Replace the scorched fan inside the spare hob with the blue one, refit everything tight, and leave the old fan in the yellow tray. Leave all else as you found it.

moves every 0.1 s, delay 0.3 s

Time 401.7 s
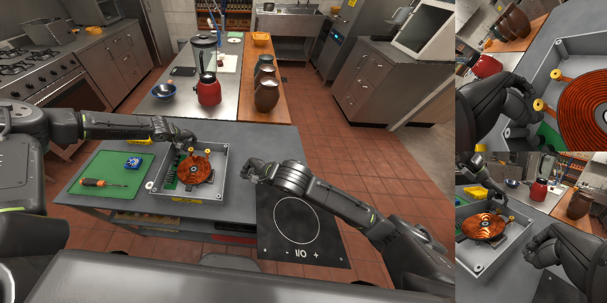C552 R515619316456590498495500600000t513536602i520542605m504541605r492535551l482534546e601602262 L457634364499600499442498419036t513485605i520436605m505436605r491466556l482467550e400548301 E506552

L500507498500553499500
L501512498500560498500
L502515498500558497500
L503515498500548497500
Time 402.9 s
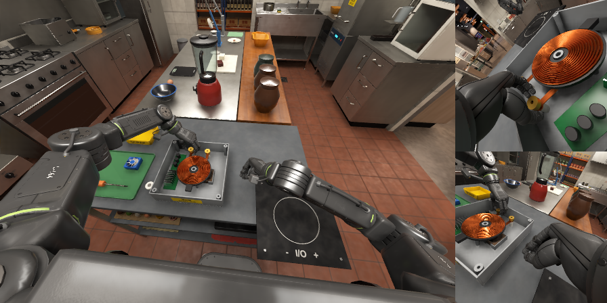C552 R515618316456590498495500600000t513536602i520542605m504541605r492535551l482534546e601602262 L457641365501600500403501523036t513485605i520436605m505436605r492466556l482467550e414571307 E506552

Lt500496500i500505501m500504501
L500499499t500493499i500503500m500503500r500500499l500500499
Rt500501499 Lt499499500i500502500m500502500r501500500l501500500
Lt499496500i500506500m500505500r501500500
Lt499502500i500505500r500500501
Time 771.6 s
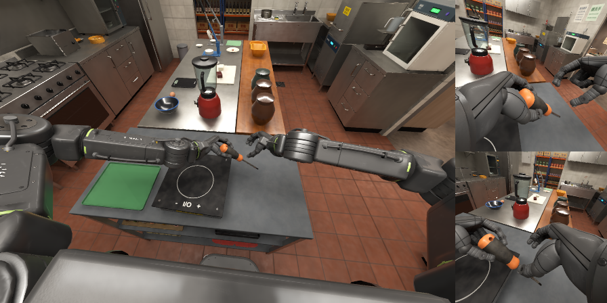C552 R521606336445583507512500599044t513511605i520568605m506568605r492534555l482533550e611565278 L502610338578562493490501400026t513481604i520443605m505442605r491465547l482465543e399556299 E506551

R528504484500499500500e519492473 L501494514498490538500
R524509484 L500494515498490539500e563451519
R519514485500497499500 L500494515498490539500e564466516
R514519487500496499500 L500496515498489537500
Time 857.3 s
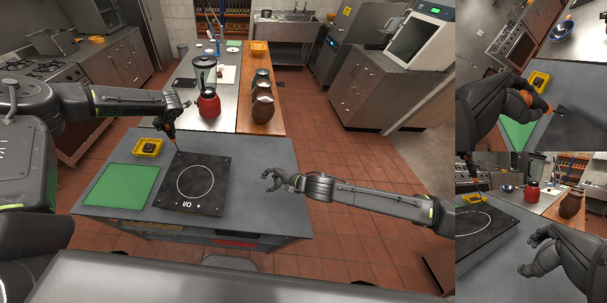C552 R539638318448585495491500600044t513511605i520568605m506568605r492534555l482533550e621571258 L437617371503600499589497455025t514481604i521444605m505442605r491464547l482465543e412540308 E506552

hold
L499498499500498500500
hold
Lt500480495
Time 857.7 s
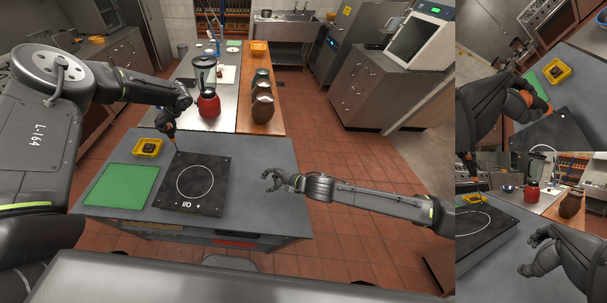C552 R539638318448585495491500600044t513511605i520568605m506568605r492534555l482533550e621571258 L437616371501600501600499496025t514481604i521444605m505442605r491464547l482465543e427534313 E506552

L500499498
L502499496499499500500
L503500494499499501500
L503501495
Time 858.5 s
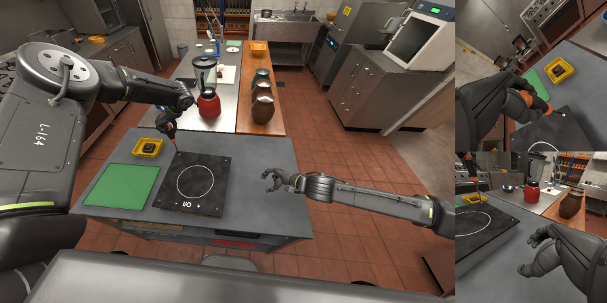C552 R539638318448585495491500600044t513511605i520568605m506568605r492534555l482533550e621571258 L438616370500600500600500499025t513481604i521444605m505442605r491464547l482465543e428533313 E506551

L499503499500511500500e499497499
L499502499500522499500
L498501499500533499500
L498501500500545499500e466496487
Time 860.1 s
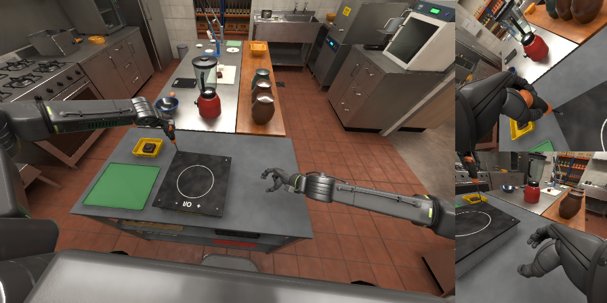C552 R539638318448585495491500600044t513511605i520568605m506568605r492534555l482533550e621571259 L438618371499600498488498401025t513481604i520443605m505442605r491464547l482465543e392544294 E506552

L499500500501559498500
L501500499501561497500
L502500499500563497500
L502500498500560497500e541514534
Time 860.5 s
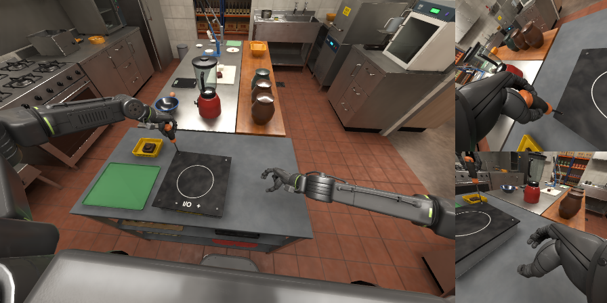C552 R539638318448585495491500600044t513511605i520568605m506568605r492534555l482533550e621571259 L437618371497600499433497425025t513481604i520443605m505443605r491464547l482465543e390550292 E506552

L502500498500554497500
L502499498500540498500
L502499498500524499500
hold
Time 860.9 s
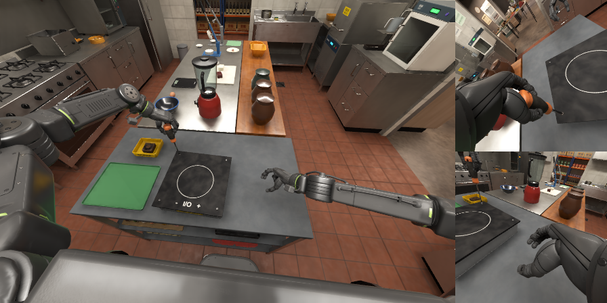C552 R539638318448585495491500600044t513511605i520568605m506568605r492534555l482533550e621571258 L437618371498600500401498483025t514481604i520443605m505442605r491464547l482465543e399557300 E506552

hold
hold
L500500498
hold
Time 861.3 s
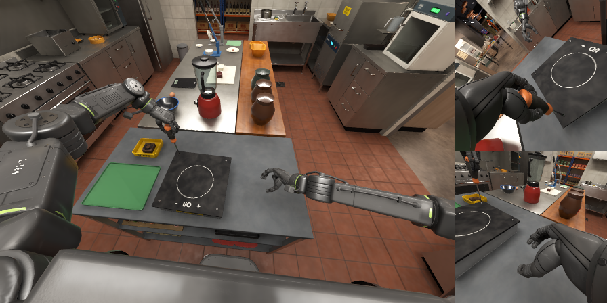C552 R539638318448585495491500600044t513511605i520568605m506568605r492534555l482533550e621571258 L437618371500600501402500517025t514481604i520443605m505442605r491464547l482465543e407559305 E506551

L500497499499499500500
L500493499500498500500
L500492499500490500500
L500493498500480500500
L500496497500463500500e467490476
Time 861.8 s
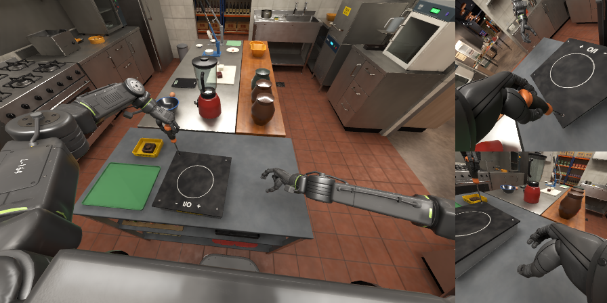C552 R539638318448585495491500600044t513511605i520568605m506568605r492534555l482533550e621571258 L438618371500600500402500518025t514480604i520443606m505442605r491464547l482465543e408559306 E506551

L500498497500447500500e461484470
L500498497500437500500
L500498497501434499500
L501498497502436498500
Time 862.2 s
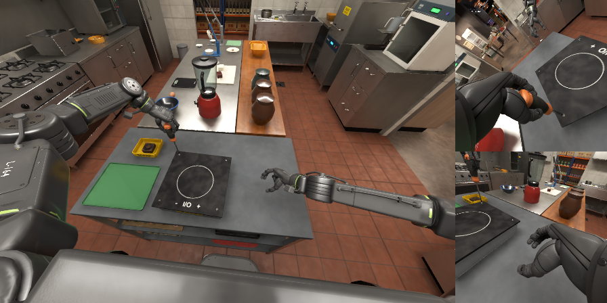C552 R539638318448585495491500600044t513511605i520568605m506568605r492534555l482533550e621571258 L437616371499600500400499499025t514480604i520443606m505442606r491464547l482465543e402557302 E506551

L503498497502440498500
L504498497502443497500e494486492
L504498498501441498500e501496501
L502498500502435499500
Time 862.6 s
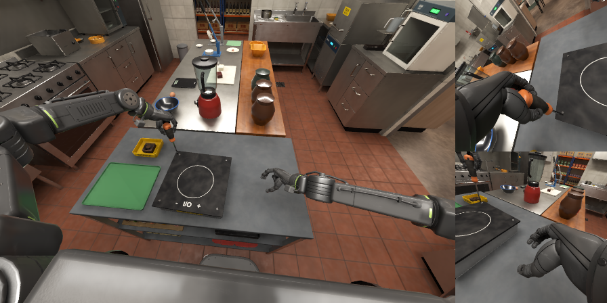C552 R539638318448585495491500600044t513511605i520568605m506568605r492534555l482533550e622571258 L437616371497600499424497435025t514480604i520443606m505442605r491464547l482465543e391550293 E506551

L501496501503429500500
L500496502504426500500e527501528
L500496502503425501500e538495535
L500498500502425501500e551485541
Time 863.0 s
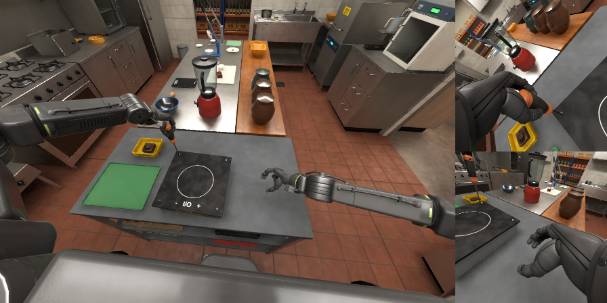C552 R539638318448585495491500600044t513511605i520568605m506568605r492534555l482533550e621571258 L438616370499600497479496402025t514480604i520443606m505442606r491464547l482465543e390546291 E506552

L501498499501425502500t500481494i498510497e563477543
L500498498500425502500e575467541
L499497498500432503500e577468534
L499495499500443502500e570474525
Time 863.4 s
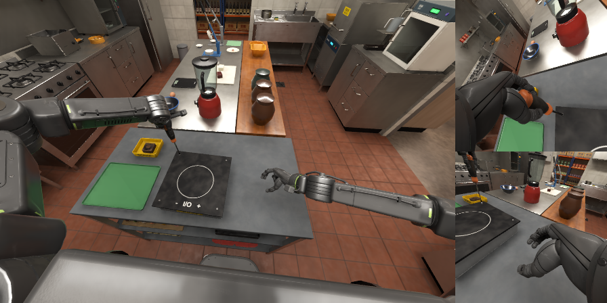C552 R539638318448585495491500600044t513511605i520568605m506568605r492534555l482533550e622571258 L438616371502600499557498418025t514480604i520443606m505442606r491464547l482465543e400545301 E506551

L500494500501460502500e552485516
L500495500501476501500e532492508
hold
hold
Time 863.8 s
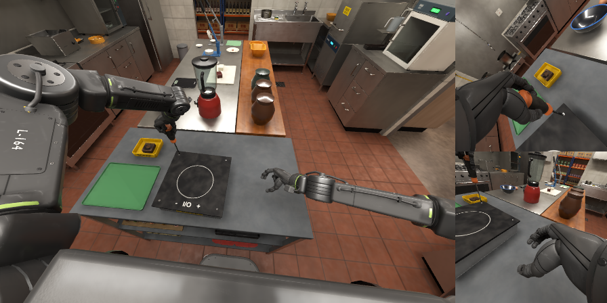C552 R539638318448585495491500600044t513511605i520568605m506568605r492534555l482533550e621571258 L437617370501600499598499478025t512481604i520443605m505442605r491464547l482465543e421535311 E506551

hold
hold
hold
L501499499500501500500
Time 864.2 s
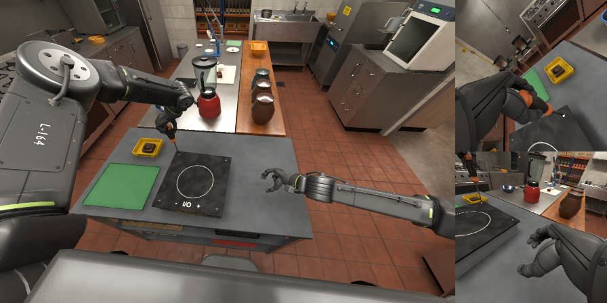C552 R539638318448585495491500600044t513511605i520568605m506568605r492534555l482533550e621571258 L438616371500600500600500499025t512481604i520443605m505442605r491464547l482465543e429533313 E506551

L501500499
L501502498
L500504498500501500500
L500505498500505500500
L499505499500510500500
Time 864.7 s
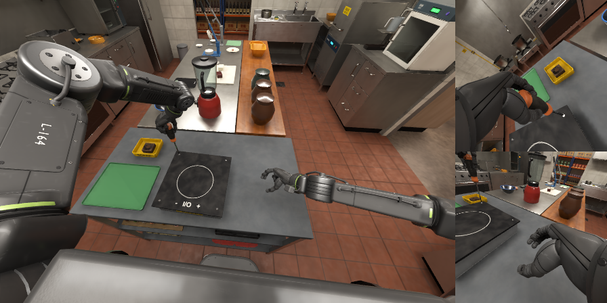C552 R539638318448585495491500600044t513511605i520568605m506568605r492534555l482533550e621571258 L438616371500600500600500499025t512481604i520443605m505442605r491464547l482465543e429533313 E506551

L499503499500521500500
L498501499500532500500
L498500499500544500500e466496487
L499501498500553500500e450506481
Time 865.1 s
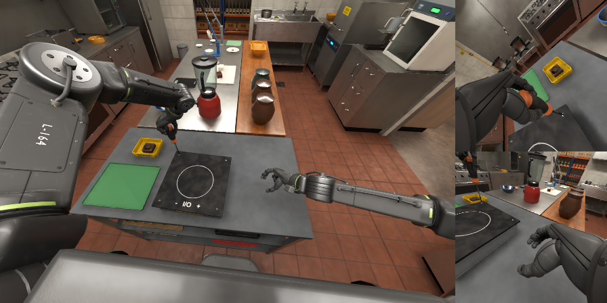C552 R539638318448585495491500600044t513511605i520568605m506568605r492534555l482533550e621571258 L438617371500600500600500494025t512481604i520443605m505442605r491464547l482465543e429533313 E506552

L499500499500559499500e439517475
L499500499500561499500e435529470
L499500499500562499500e438534466
L499500499501562500500t502480495e444538464
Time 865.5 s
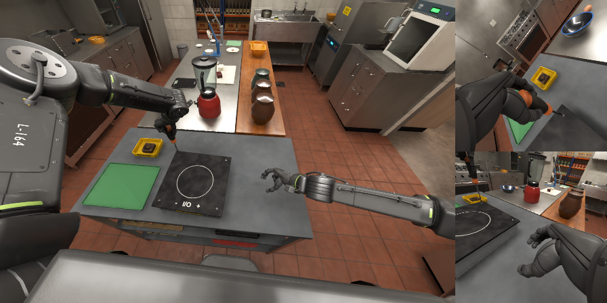C552 R539638318448585495491500600044t513511605i520568605m506568605r492534555l482533550e621571258 L437618371499600499589500454025t512481604i520443605m505442605r491464547l482465543e419532310 E506552

L498500499502562500500
L497500499501562500500
L497500499501560499500
L498500499501557499500
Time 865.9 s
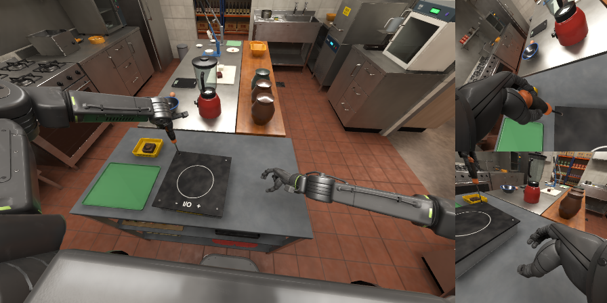C552 R539638318448585495491500600044t513511605i520568605m506568605r492534555l482533550e621571258 L439618371500600498539498408025t512481604i520444605m505442605r491464547l482465543e400541300 E506552

L498500500501555499500e492514492
L498500501502553499500
L498500501501555498500
L499500501501557498500
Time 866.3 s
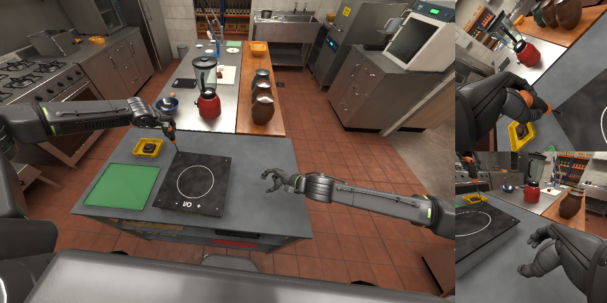C552 R539638318448585495491500600044t513511605i520568605m506568605r492534555l482533550e621571259 L438618371499600498474498404025t513481604i520444605m505443605r491464547l482465543e391545293 E506551

L500500500500561497500
L502500499500562497500
L502500498500561497500e541515536
L503500498500555497500
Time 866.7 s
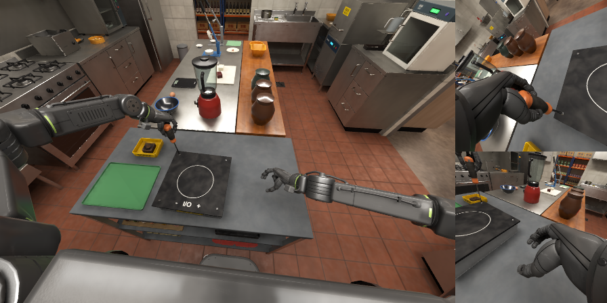C552 R539638318448585495491500600044t513511605i520568605m506568605r492534555l482533550e621571259 L437618371497600499424497435025t513481604i520444605m505443605r491464547l482465543e391552293 E506552

L502499498500544498500
L502499498500527498500
hold
hold
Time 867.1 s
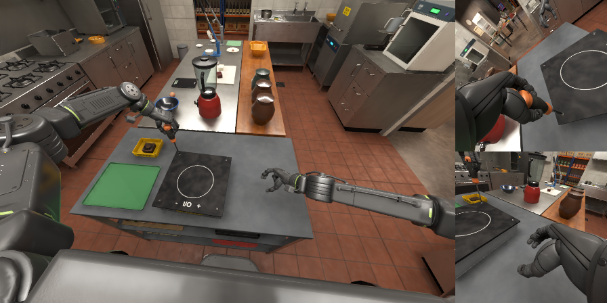C552 R539638318448585495491500600044t513511605i520568605m506568605r492534555l482533550e621571258 L437618371499600501400499496025t513481604i520444605m505443605r491464547l482465543e401557302 E506551

hold
hold
hold
hold
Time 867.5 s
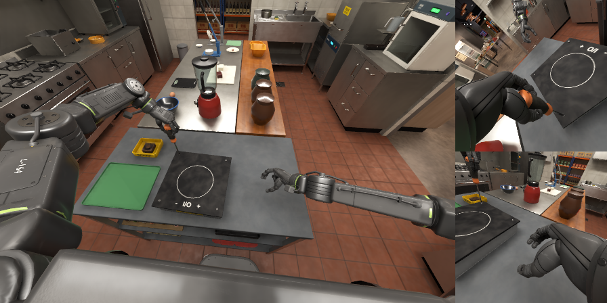C552 R539638318448585495491500600044t513511605i520568605m506568605r492534555l482533550e621571258 L438618371500600501402500519025t513481604i520444605m505443605r491464547l482465543e408558306 E506551

L501495498500499500500
L500492498500496500500
L500492498500486500500
L500494498500474500500
L500497498500457500500e465490475
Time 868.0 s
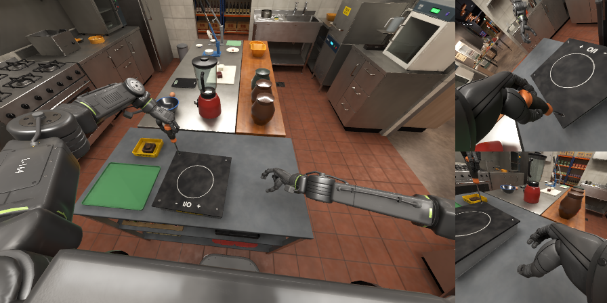C552 R539638318448585495491500600044t513511605i520568605m506568605r492534555l482533550e621571258 L438618371500600501402500519025t513481604i520444605m505442605r491464547l482465543e408558306 E506552

L500498498500443500500
L500499497500435500500
Re499500502 L500498497501433499500e473474473
L502498497502436498500
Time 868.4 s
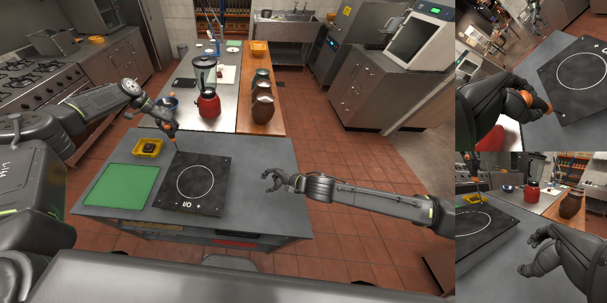C552 R539638318448585495490500600044t513511605i520568605m506568605r492534555l482533550e621571258 L438616371499600500400499495025t513481604i520444605m505442605r491464547l482465543e401556301 E506551

L503497497502441497500e492476490
L504498497502444497500e496491495
L504498498501440498500e501500501
L502497500502435499500e510505512
